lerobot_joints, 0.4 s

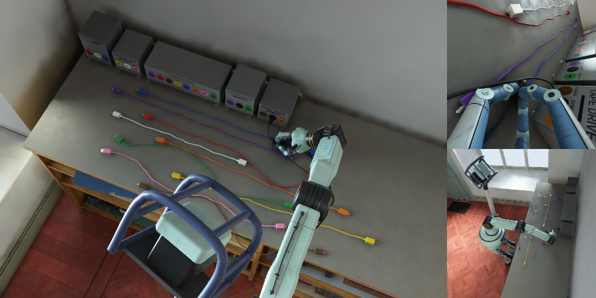R joints 3 73 42 -128 -72 123, 665 155 842, 0 75 -66, 86 34 38, 6, tips 0 -14 146, 2 2 141, -12 11 147. Torso joints 286. Base. Camera -192 58 2512, 40 15 -90, 36 -93 0
{"j1.pos": 2.7, "j2.pos": 73.0, "j3.pos": 41.6, "j4.pos": -127.7, "j5.pos": -71.8, "j6.pos": 123.1, "grip.pos": 4, "thumb_x.pos": 0.0, "thumb_y.pos": -14.2, "thumb_z.pos": 146.2, "index_x.pos": 2.1, "index_y.pos": 1.7, "index_z.pos": 140.6, "middle_x.pos": -12.2, "middle_y.pos": 10.7, "middle_z.pos": 146.9, "t1.pos": 285.7, "forward.pos": 0.0, "left.pos": 0.0, "turn_left.pos": 0.0}

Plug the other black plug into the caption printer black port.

{"j1.pos": 2.4, "j2.pos": 64.3, "j3.pos": 54.7, "j4.pos": -123.5, "j5.pos": -64.7, "j6.pos": 121.9, "grip.pos": 5, "thumb_x.pos": 0.0, "thumb_y.pos": 5.2, "thumb_z.pos": 135.1, "index_x.pos": -10.6, "index_y.pos": -6.2, "index_z.pos": 131.0, "middle_x.pos": 13.8, "middle_y.pos": -7.4, "middle_z.pos": 127.9, "t1.pos": 285.7, "forward.pos": 0.0, "left.pos": -0.1, "turn_left.pos": 0.0}
